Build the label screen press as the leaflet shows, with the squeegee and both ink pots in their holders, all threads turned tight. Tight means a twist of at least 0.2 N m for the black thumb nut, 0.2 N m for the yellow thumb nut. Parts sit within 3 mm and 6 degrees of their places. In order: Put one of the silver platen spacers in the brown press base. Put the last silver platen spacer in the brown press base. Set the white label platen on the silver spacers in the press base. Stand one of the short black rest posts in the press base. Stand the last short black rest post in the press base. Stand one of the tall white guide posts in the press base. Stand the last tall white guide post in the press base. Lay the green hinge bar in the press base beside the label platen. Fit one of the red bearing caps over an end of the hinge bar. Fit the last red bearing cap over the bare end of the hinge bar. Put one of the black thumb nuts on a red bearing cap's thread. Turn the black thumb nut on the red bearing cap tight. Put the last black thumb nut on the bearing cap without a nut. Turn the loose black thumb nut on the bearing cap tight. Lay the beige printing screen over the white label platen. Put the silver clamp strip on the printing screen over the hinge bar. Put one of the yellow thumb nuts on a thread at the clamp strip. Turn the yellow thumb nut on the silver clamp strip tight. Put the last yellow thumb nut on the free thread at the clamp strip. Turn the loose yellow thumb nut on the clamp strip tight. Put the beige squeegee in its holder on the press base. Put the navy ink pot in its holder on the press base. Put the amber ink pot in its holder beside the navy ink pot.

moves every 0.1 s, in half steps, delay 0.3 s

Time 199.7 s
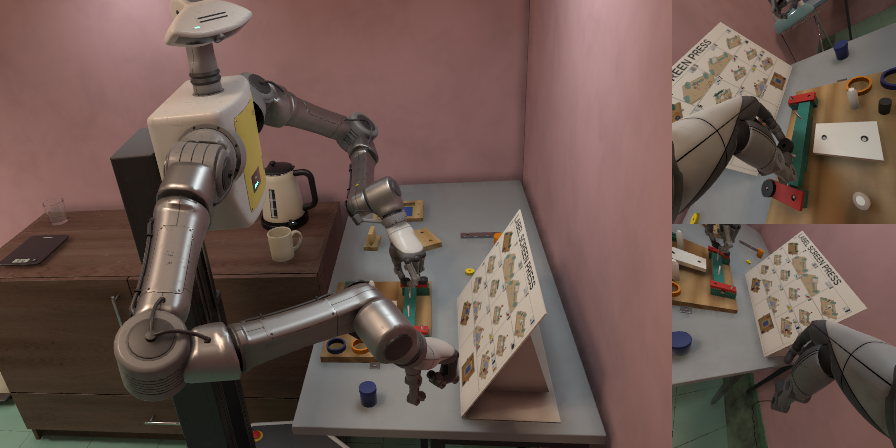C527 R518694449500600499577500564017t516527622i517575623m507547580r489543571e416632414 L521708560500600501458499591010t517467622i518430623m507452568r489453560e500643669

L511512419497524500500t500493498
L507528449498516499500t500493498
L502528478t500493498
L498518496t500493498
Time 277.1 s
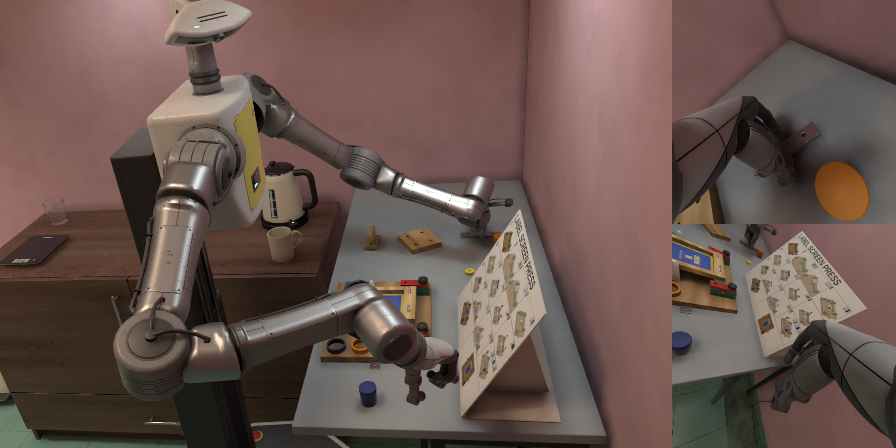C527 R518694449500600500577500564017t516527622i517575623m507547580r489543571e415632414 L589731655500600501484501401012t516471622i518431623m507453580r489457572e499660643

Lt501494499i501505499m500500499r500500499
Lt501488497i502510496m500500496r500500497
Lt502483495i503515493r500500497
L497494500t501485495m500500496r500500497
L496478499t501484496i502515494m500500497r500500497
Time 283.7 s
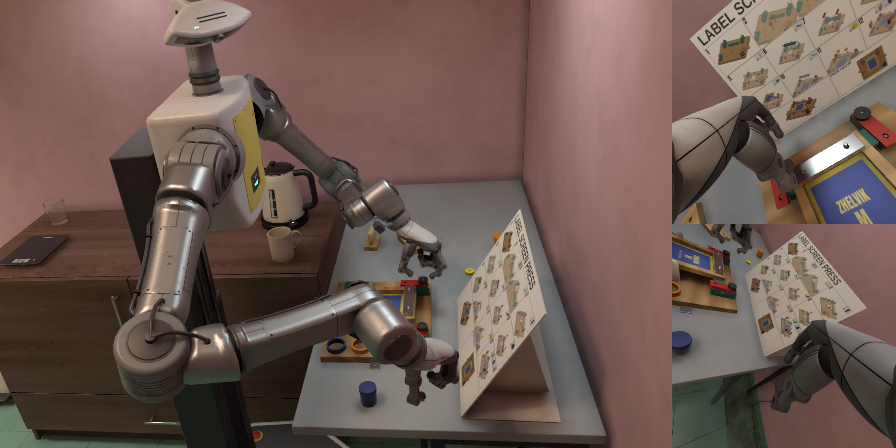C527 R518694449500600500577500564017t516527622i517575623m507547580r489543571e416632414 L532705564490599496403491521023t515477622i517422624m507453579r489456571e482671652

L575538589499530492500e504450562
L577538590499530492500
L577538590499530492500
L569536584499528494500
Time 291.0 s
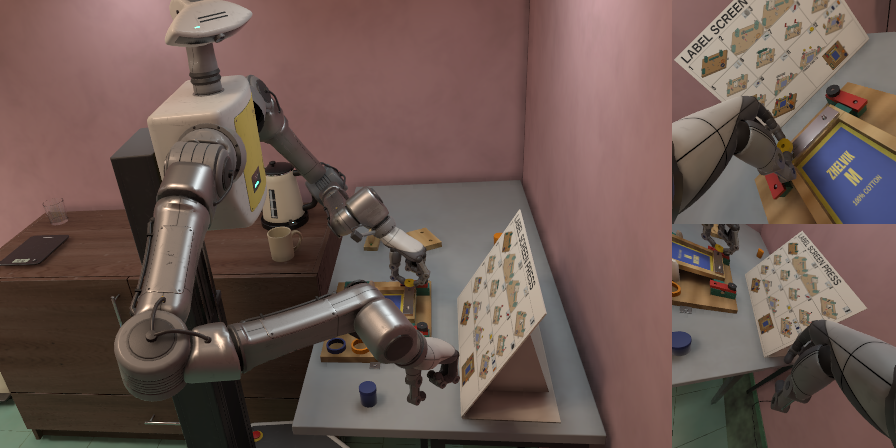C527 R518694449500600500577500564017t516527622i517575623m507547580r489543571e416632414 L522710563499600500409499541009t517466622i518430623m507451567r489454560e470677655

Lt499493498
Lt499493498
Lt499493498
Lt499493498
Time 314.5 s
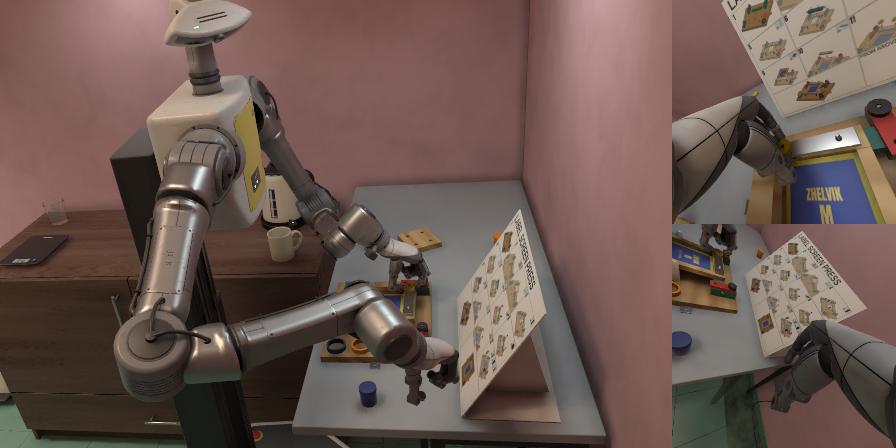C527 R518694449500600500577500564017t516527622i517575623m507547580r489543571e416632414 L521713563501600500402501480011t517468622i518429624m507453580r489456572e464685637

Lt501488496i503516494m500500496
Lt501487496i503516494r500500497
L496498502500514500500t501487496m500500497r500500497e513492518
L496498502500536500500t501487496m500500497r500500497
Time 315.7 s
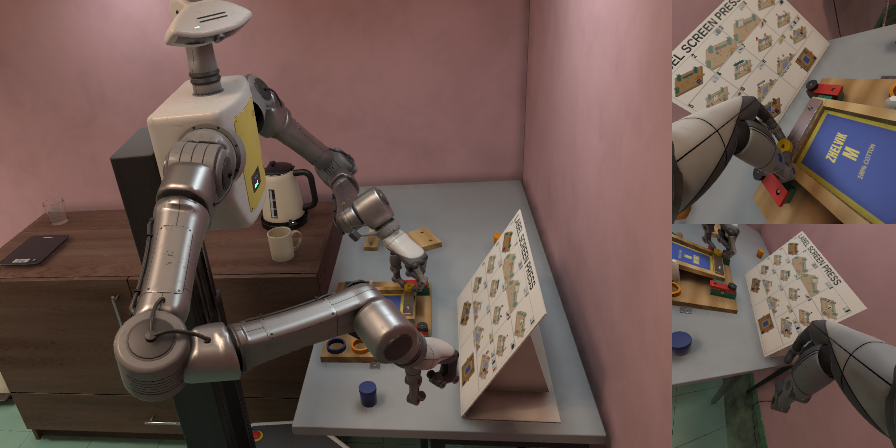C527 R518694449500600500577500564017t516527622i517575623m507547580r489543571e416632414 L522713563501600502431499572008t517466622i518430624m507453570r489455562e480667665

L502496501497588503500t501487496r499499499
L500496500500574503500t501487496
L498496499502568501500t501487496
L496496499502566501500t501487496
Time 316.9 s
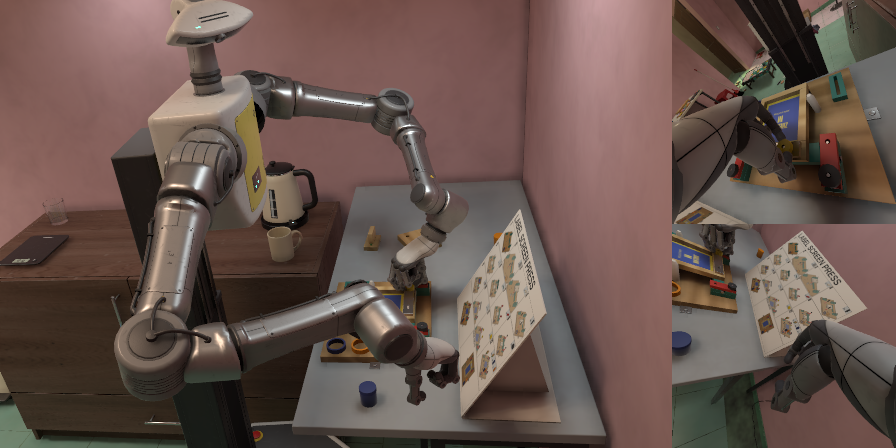C527 R518694449500600499577500564017t516527622i517575623m507547580r489543571e415632414 L522713563500600499598500522008t517466622i518431624m507452568r488454560e523619639

L497496500503616500500t501487495
L494496501501616498500t501487496e500482430
L494496501501614498500t501487496
L496498502503614497500t501487496e499476456
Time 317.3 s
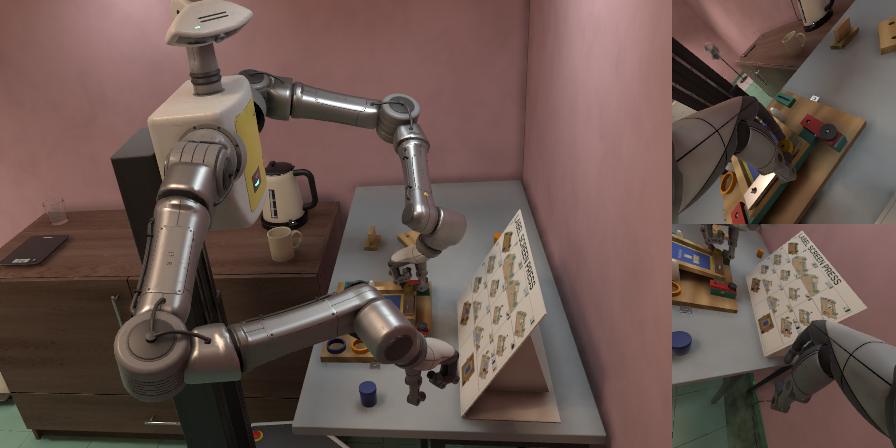C527 R518694449500600500577500564017t516527622i517575623m507547580r489543571e415632414 L522713562499600499580500439008t517466622i518431624m507452568r488454560e524618618

L497498500501586498500t501487496
L497496500501540498500t501487496
Lt501487496
Lt501487495
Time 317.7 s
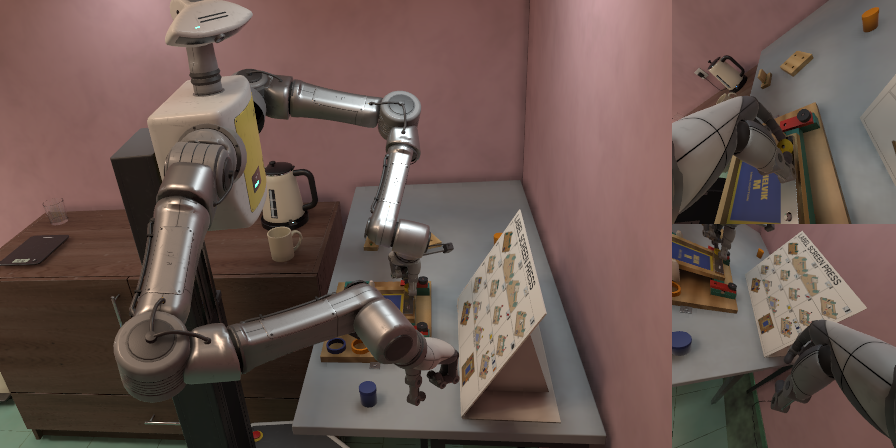C527 R518694449500600500577500564017t516527622i517575623m507547580r489543571e415632414 L521713563499600500509500400008t517466622i518431624m507452568r488454560e524614607

Lt500489496i502512495
Lt500493498i501507497
Lt500495499i501506498
L497494503t500495499
Lt500495498
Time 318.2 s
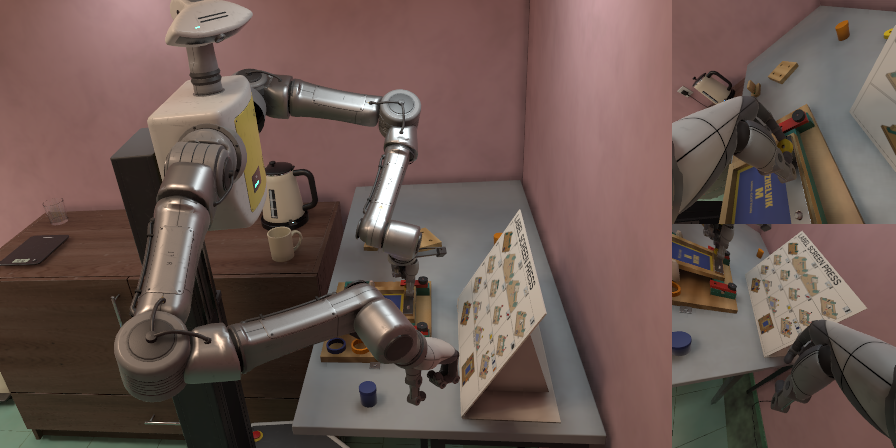C527 R518694449500600500577500564017t516527622i517575623m507547580r489543571e415632414 L522713562500600500500500400009t517466622i518431624m507452568r488454560e525612606

Lt500494498
Lt500494498
Lt500494498
Lt500496499i501505498
L497494503500496500500t500499500i500501500
L497492503498480499500t500501500i500499500
L499490502498442499500
L499490502500408500500i500499499e499516520
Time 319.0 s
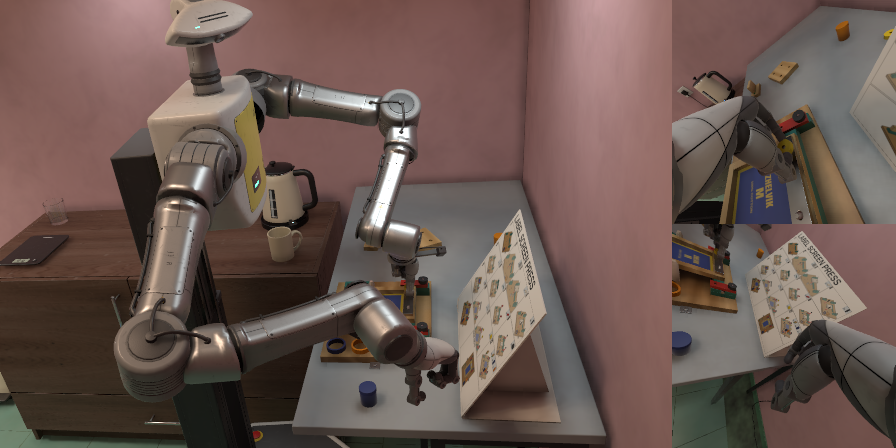C527 R518694449500600500577500564017t516527622i517575623m507547580r489543571e415632414 L521713563500600500500500400010t517467622i518430624m507452568r488454560e525612606

L499496502500394500500t500501500e499516533
L502498501499390502500t499504500i499497500m500501504r500501504
L500498503499390502500m500501506r501503507
L499498504499390502500i500498500m500500506r501503507e498516570
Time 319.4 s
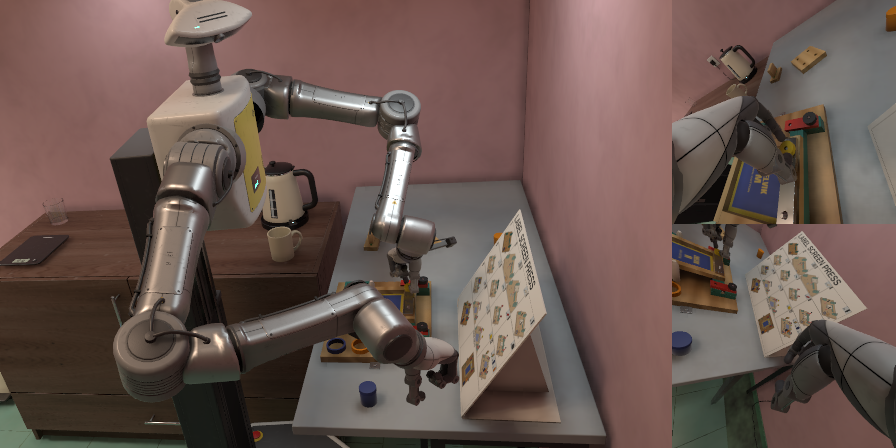C527 R518694449500600500577500564017t516527622i517575623m507547580r489543571e415632414 L521711563500600500539500408011t517468622i518429624m507452568r488454560e525614609

L499498504500392500500t500502500m500500507r500501506
L499498504498390499500m499500506r500500504e493508589
L497500503497390500500r500500503
L496498505497390500500m500500502e483496601
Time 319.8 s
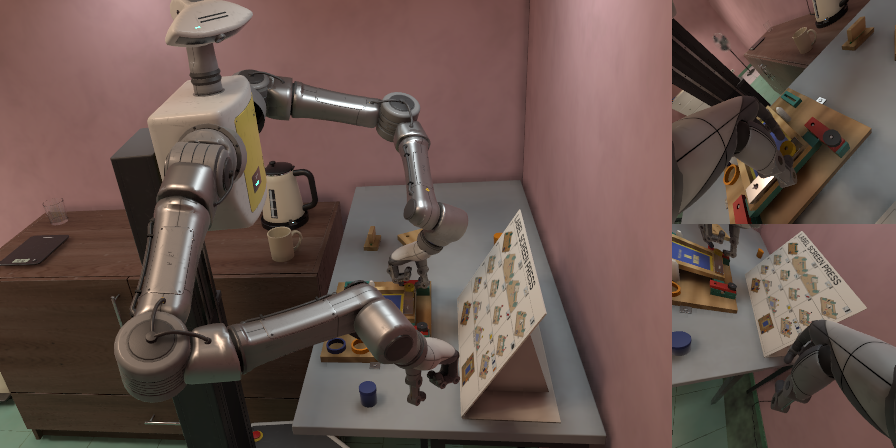C527 R519694449500600500577500564017t516527622i517575623m507547580r489543571e415632414 L522711562500600500594500466016t516471622i517426624m507453574r489457566e525618622

L495498503498392499500
L496498502498398499500e482478580
L496498502496414499500
L497498503497428497500
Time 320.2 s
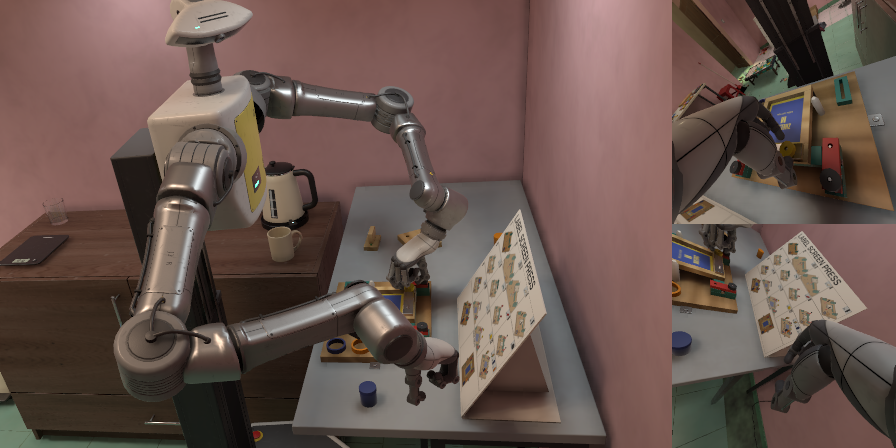C527 R518694449500600500577500564017t516527622i517575623m507547580r489543571e415632414 L522711563500600501588499547017t516473622i518426624m506453579r489457571e522618643

L497500503497438497500
L496498502496442499500
L496498505496436499500
L498500506497426497500
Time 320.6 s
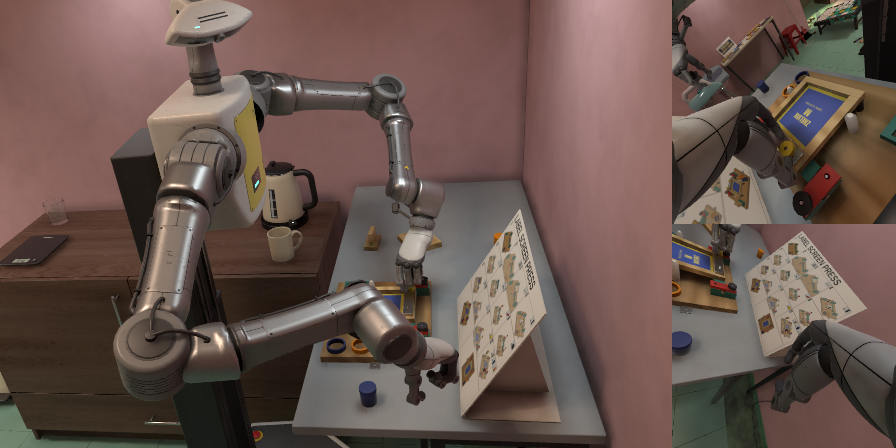C527 R518694449500600500577500564017t516527622i517575623m507547580r489543571e415632414 L522711563500600502540498592017t516473622i518426624m507453580r489457571e519613656

L496500505500410497500
L495500503500396497500
L494498501498390496500
L493498499499390494500
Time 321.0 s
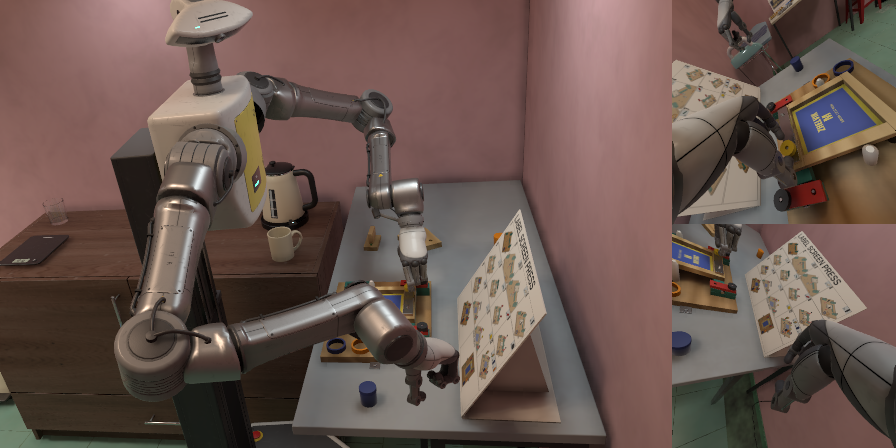C527 R518694449500600500577500564017t516527622i517575623m507547580r489543571e415632414 L522711563499600501492499600017t516473622i518426624m507453580r489457571e507630669

L494502501501390496500
L496504499501388496500e430604395
L497506497503390497500
L497504497503400497500
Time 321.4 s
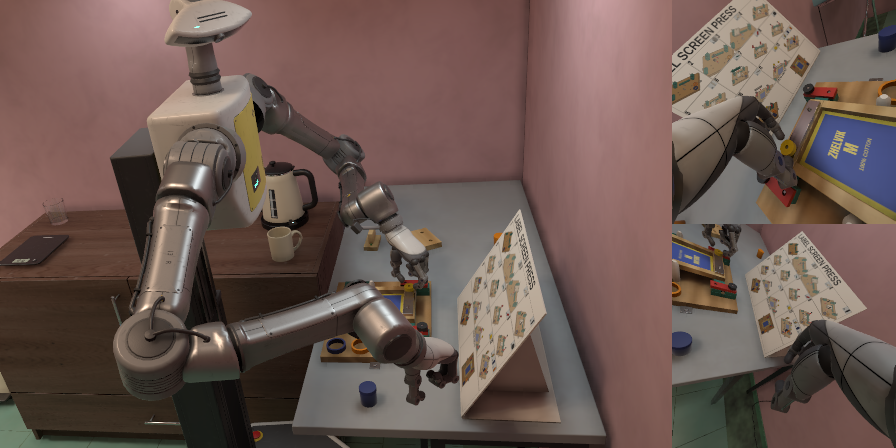C527 R518694449500600500577500564017t516527622i517575623m507547580r489543571e415632414 L522711564498600500423499564017t516473622i518426624m507453580r489457571e484662667

L494502498503440497500
hold
hold
hold
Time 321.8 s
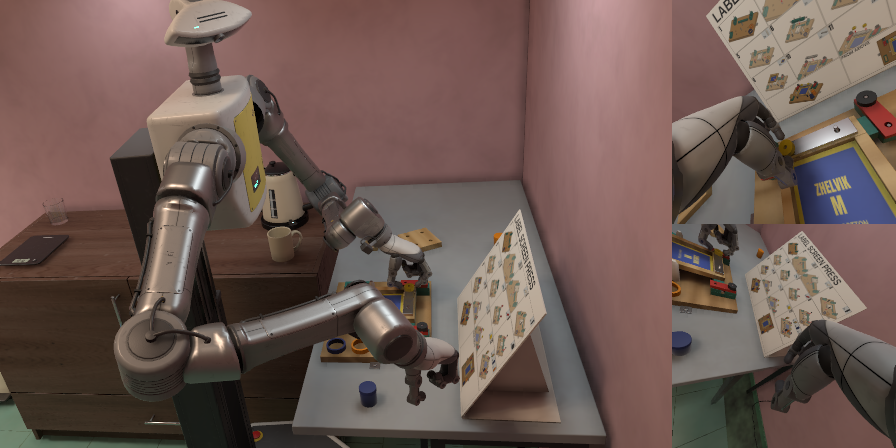C527 R518694449500600500577500564017t516527622i517575623m507547580r489543571e416632414 L522712563499600499401499489017t516473622i518426624m507453580r489457571e470681644

hold
Lt500498500i500503500
Lt501494500i500505500
Li501505500
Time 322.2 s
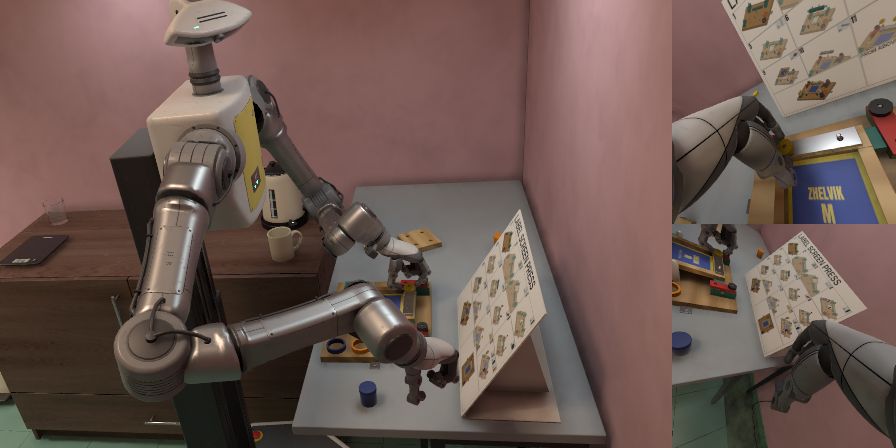C527 R518694449500600499577500564017t516527622i517575623m507547580r489543571e416632414 L521712563500600500402500480017t516473622i518426624m507453580r489457571e469682640

Lt501495500i500500499
Lt501495500i500500499
Lt500496499i501506498
Lt501492497i502512496m500500497r500499497
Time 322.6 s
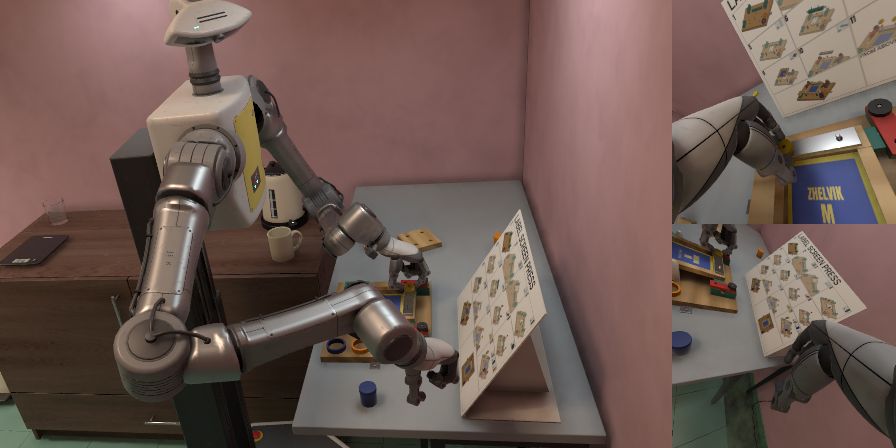C527 R518694449500600500577500564017t516527622i517575623m507547580r489543571e416632414 L521712563500600500402500480011t517468622i518428624m507453580r489457571e469682640

Lt501487495i503517493r500500497
L499498502500504500500t501487495m500500496r500500497e509494508
L497498503500524500500t501487496m500500497r500500497e519484531
L497500503500548500500t501487495i502515494m500500497r500500497
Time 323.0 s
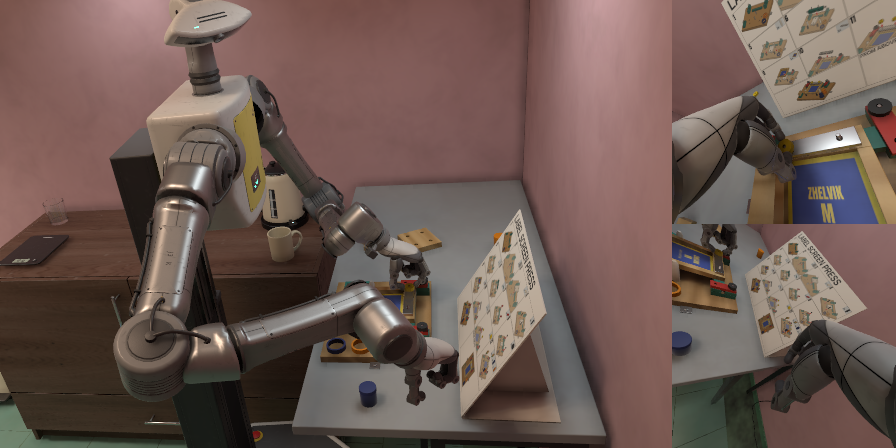C527 R518694449500600500577500564017t516527622i517575623m507547580r489543571e416632414 L521712563500600500402500480009t517466622i518429624m507453579r489457570e469682640

L497500503500578500500t501487496m500500497r500500497
L499500504500600500500t501488496i503513495m500500497r500499497e553426609
L501500506500608500500t501488496m500500497r500499497
L501500506499608502500t500488496i502513495m500500497e575390589
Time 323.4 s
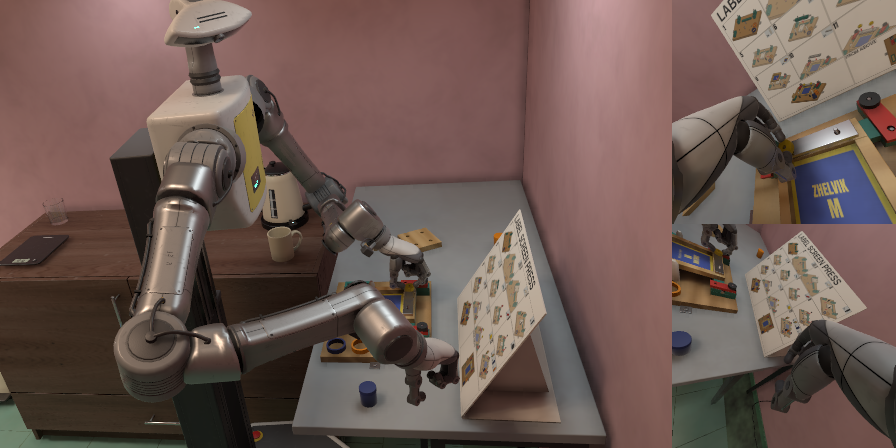C527 R518694449500600500577500564017t516527622i517575623m507547580r489543571e416632414 L521712563500600501400500499007t517466622i518431623m507453575r489456566e472679646

L502500504497610503500t500488496m500500497r500499498
L502500504497608503500t501488497m500499498
L502500504499604502500t500488497r500499499
L503502503499598502500t500488497m500499499r500499499e622328460
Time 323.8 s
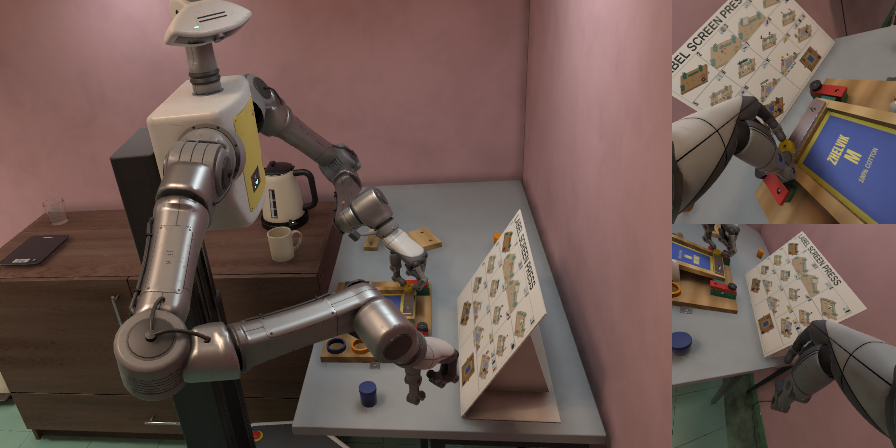C527 R518694449500600499577500564017t516527622i517575623m507547580r489543571e416632414 L522712563501600502428500569007t517465621i519431623m507453571r489455562e486660667

L500502503499582504500t500489496
L499502502500566503500t500493498i501509497m500500501r500500501e587358411
L497502500502552501500t500497500i501505499m500501502r500501502
L496502502502546501500t500497500i501504499m500501504r500501503
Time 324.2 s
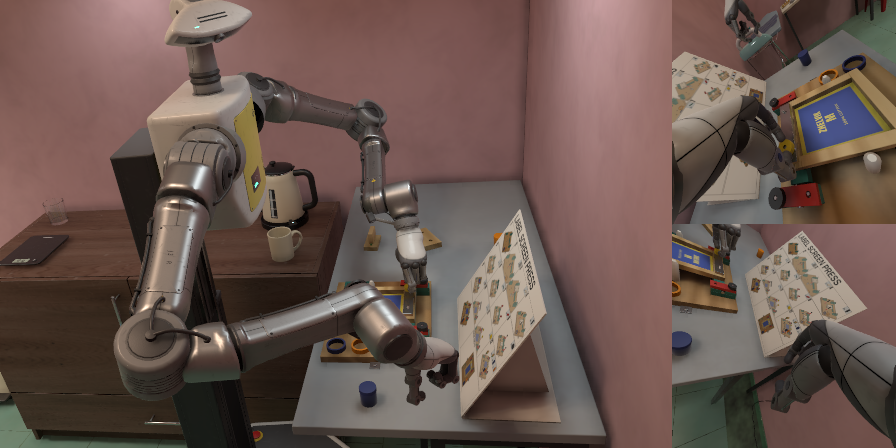C527 R518694449500600499577500564017t516527622i517575623m507547580r489543571e416632414 L522712563501600501498499600007t517465621i518431623m507452568r489454561e509628668

L495502503502556501500t500496500m500501504r500501503
L495502503502570501500t500497500r500501503
L496502502500588503500m500500502
L497502500500602503500m500500502r500500502e510544423
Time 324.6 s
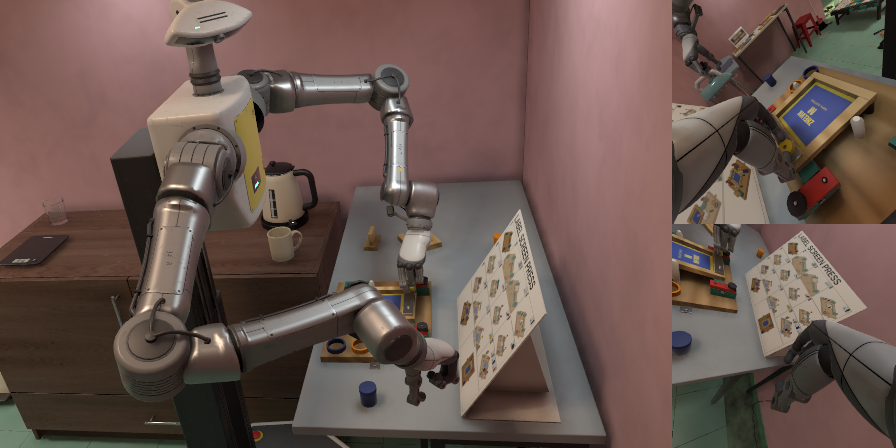C527 R518694449500600500577500564017t516527622i517575623m507547580r489543571e415632414 L522712563501600500540499592008t517466621i518431624m507452570r489455563e522605651

L497502500502608501500
L497504500502610501500e511516396
L497504500502610501500
L497504500503610500500e504500396
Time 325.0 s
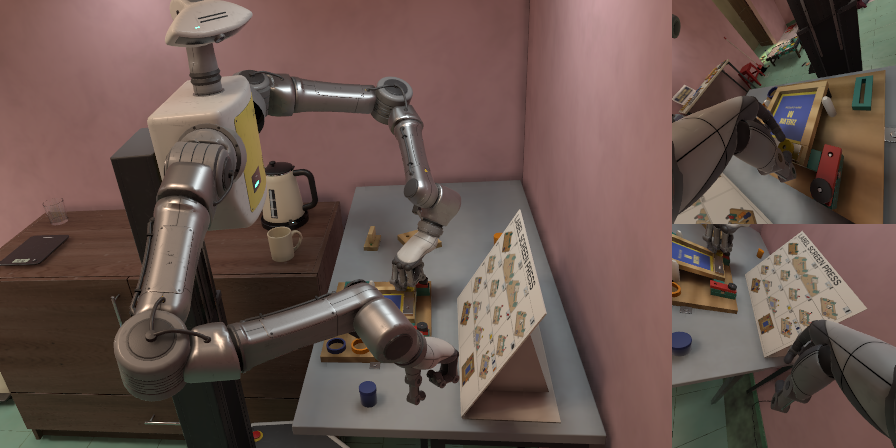C527 R518694449500600499577500564017t516527622i517575623m507547580r489543571e415632414 L522712563501600500586499551007t517465621i518430624m507453574r489456566e523614642

L496504502503610500500
L496504502503610500500
L496504502503610500500e496488425
L496504502501608498500
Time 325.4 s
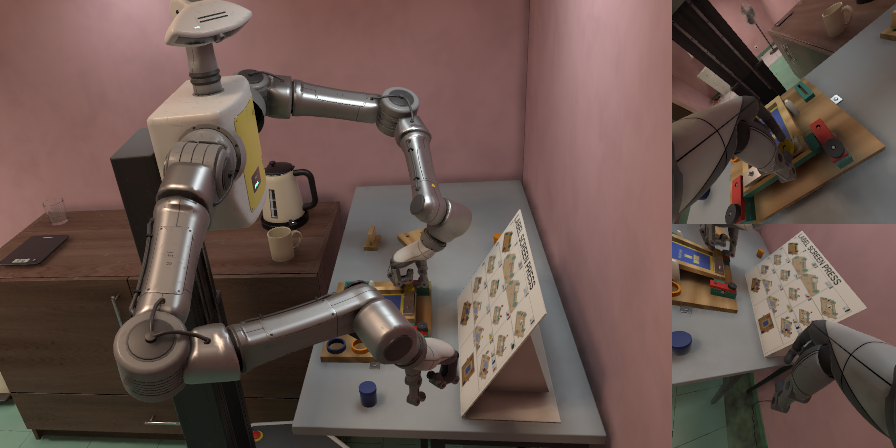C527 R518694449500600500577500564017t516527622i517575623m507547580r489543571e415632414 L522712562500600499596500472008t517466621i518430624m507453575r489455566e525615622

L496504502501610498500
L496504502501600498500
L497504503503560500500
L499504502501520498500e498492483
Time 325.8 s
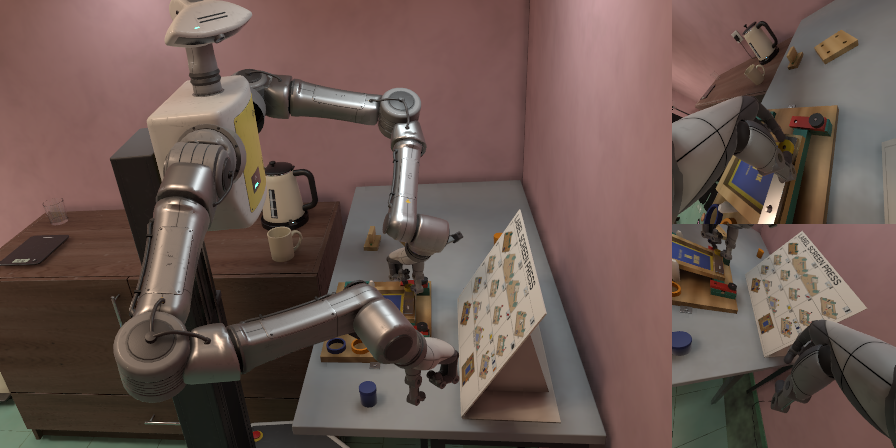C527 R518694449500600500577500564017t516527622i517575623m507547580r489543571e415632414 L522712562500600499545499411008t517466621i518431623m507453575r489455566e525612608

L499504502500504500500
hold
hold
L496502502501494498500i500503499
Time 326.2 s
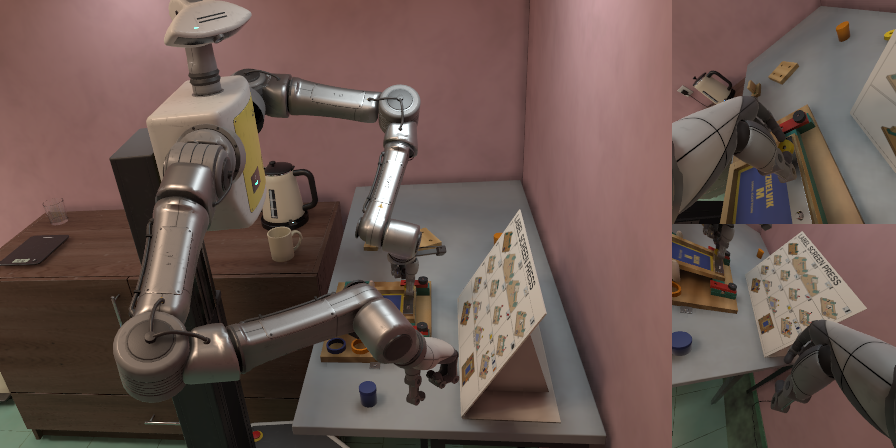C527 R518694449500600500577500564017t516527622i517575623m507547580r489543571e416632414 L522712563500600500500500400008t517466621i518431623m507453575r489455566e525608604

L497500500501482498500t500499500i500501500
L499498502500444500500t500501500i500499500
L499494502498406499500
L499496502498388499500t500501500i500499500
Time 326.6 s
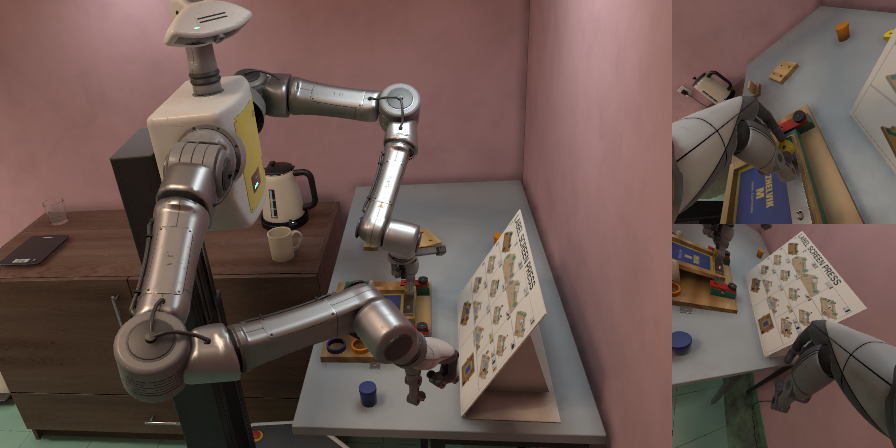C527 R518694449500600500577500564017t516527622i517575623m507547580r489543571e416632414 L521712563500600500501500400008t517466621i518431623m507453575r489455566e525608603

L500498503499384502500t500501500i500499500e501522550
L500500503499384502500t500504500i500497500
L499498502497382500500t499504500m500500502r500501502e500514577
L497498503497384500500t499504501i499498500m500500504r500501503
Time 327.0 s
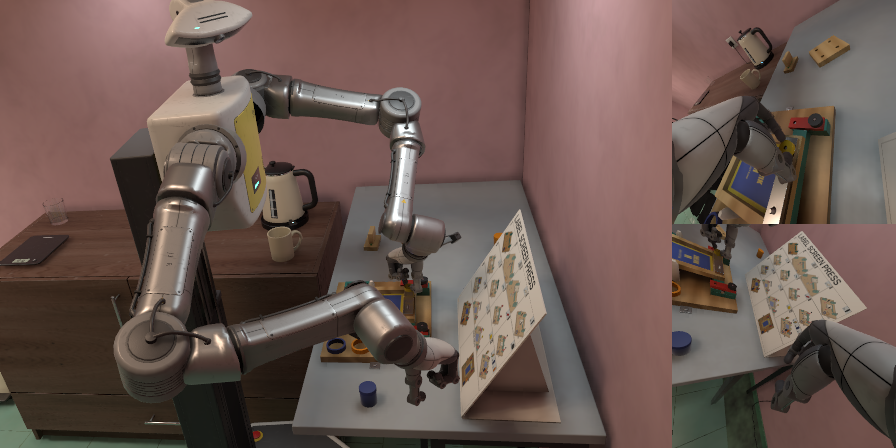C527 R518694449500600500577500564017t516527622i517575623m507547580r489543571e416632414 L522712562501600500558500418009t517467621i518429624m507453575r489455566e525613610

L499498504497384500500m500500504r500501504e494504597
L497498503497384500500
L497498503498384499500m500500502e486486597
L496498502498390499500
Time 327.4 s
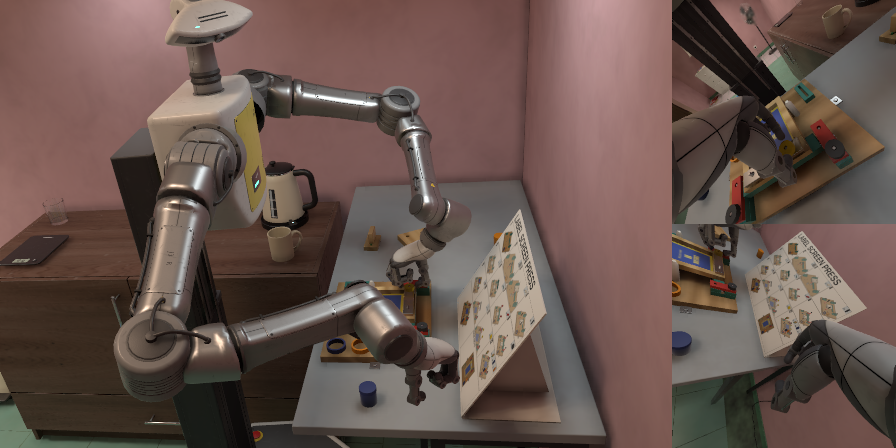C527 R518694449500600500577500564017t516527622i517575623m507547580r489543571e415632414 L522712562501600501600499492015t516471622i518427624m507453577r489456568e525615626

L496498502497398500500e492458558
L497500503496418499500
L497502503496438499500e494482526
L496504502497454500500e478532549
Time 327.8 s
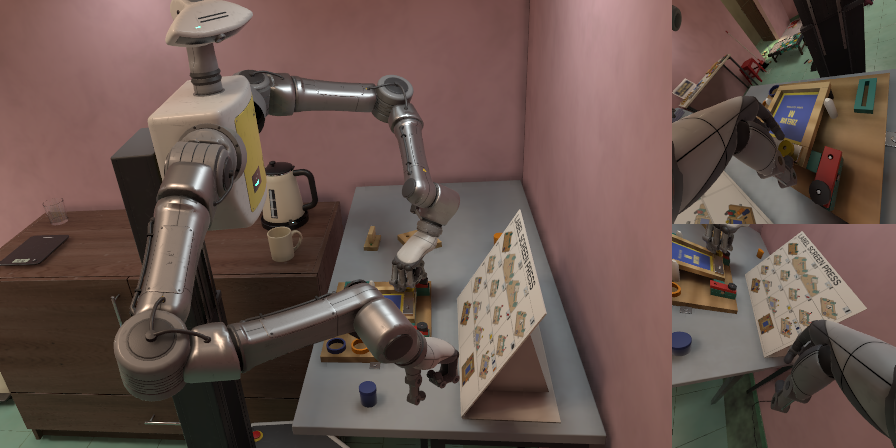C527 R518694449500600500577500564017t516527622i517575623m507547580r489543571e415632414 L522712563501600502572498570016t516472622i517426624m507453580r489457571e523611646

L496506502496464499500
L499506504497478497500
hold
hold
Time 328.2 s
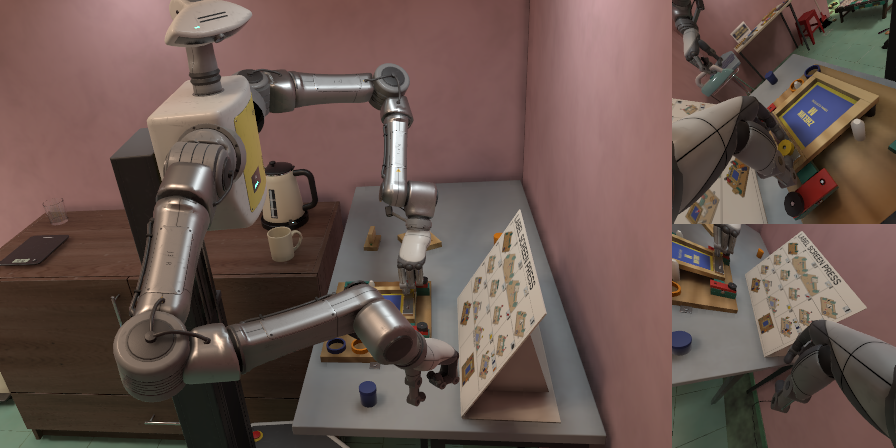C527 R518694449500600500577500564017t516527622i517575623m507547580r489543571e415632414 L522712563500600502529498596016t516472622i517426624m507453580r489457571e521608654

hold
hold
hold
L496502505
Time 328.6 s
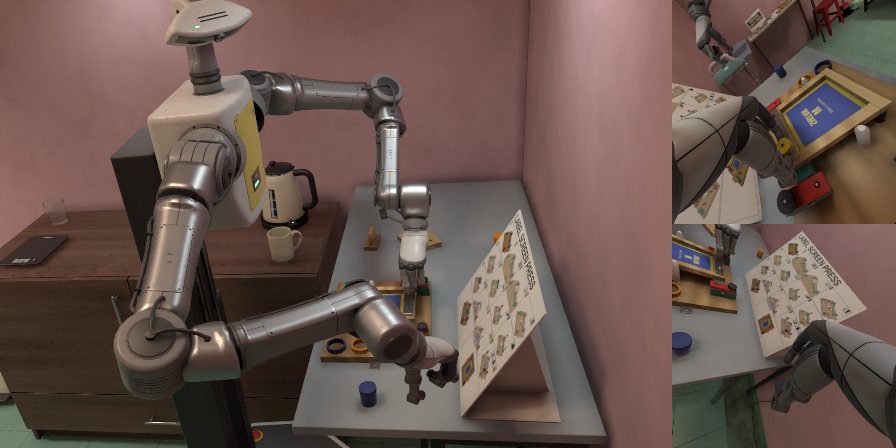C527 R518694449500600499577500564017t516527622i517575623m507547580r489543571e415632414 L522713563500600501520499598016t516472622i517426624m507453580r489457571e518614659

hold
hold
hold
Lt501496500i501503500
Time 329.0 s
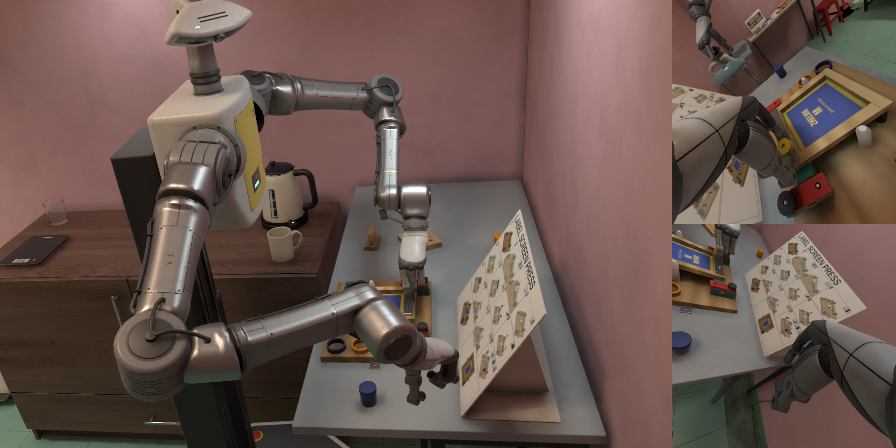C527 R518694449500600500577500564017t516527622i517575623m507547580r489543571e415632414 L522713563501600500520500598016t516472622i517426623m507453580r489457571e518614660

Lt501495500i501506501
Lt501495500i501506501
Lt501495500i500499500
Lt500497499i500503499
L497502503t501492497i501509496m500500497r500500498
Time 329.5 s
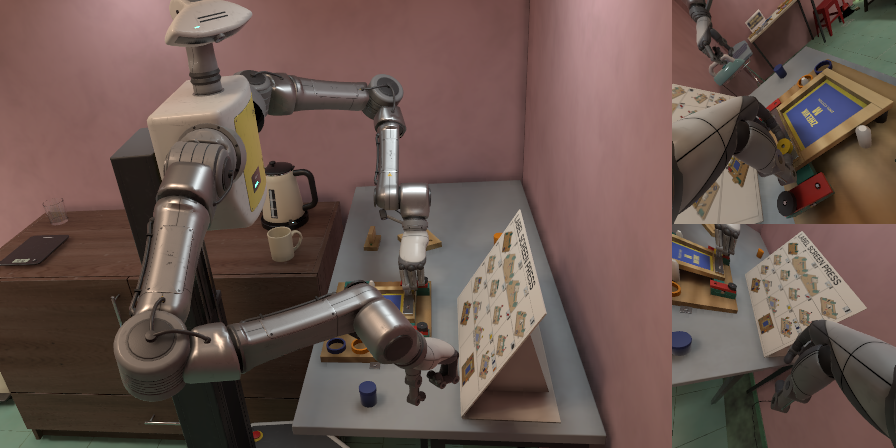C527 R518694449500600500577500564017t516527622i517575623m507547580r489543571e415632414 L522713563500600500520500598011t516469622i518429624m507453580r489457571e518614660

Lt501487495i502515494r500500497
Lt501486495i503515494m500500496r500500497
L496500502500512500500t501486496m500500497r500500497
L497498503500530500500t501487496m500500497r500500497e537432438
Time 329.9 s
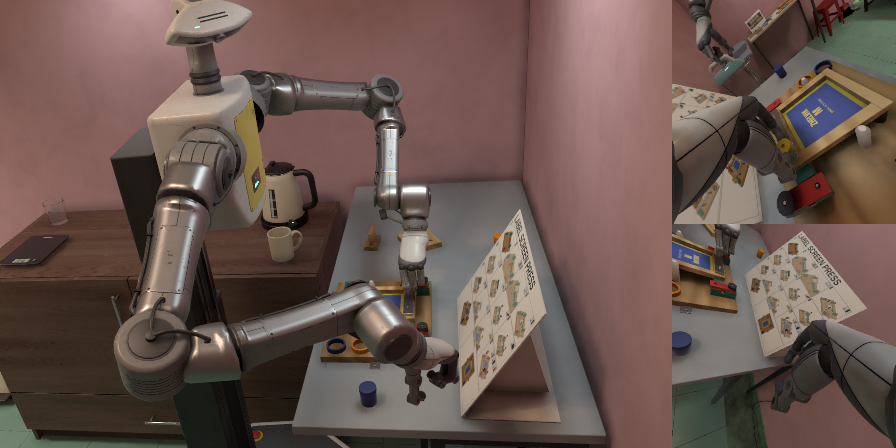C527 R518694449500600500577500564017t516527622i517575623m507547580r489543571e415632414 L522713563500600500520500598009t517467622i518430623m507453579r489457570e518614660

L499498502502542501500t501487496m500500497r500500497e533450434
L496498499502548501500t501487496m500500497r500499497
L493498499500558500500t501487496m500500497r500499497
L494496501499578502500t501486496m500500497r500499497
